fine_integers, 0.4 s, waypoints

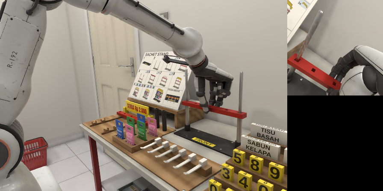R 747 -40 137, 8 1 -100, 100 -1 8, 22, tips 21 45 176, 33 88 178, 9 88 177, -15 61 80, -31 59 72. Base. Camera 89 -515 376, 57 79 -22, 80 -60 -7
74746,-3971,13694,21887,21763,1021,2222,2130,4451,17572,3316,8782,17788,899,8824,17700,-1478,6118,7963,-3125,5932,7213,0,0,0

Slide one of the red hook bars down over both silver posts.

74693,-3964,13600,21894,21772,1011,2720,2140,4162,17609,3332,9078,17818,915,9114,17733,-1513,6166,7926,-3026,5876,7257,0,1,-1
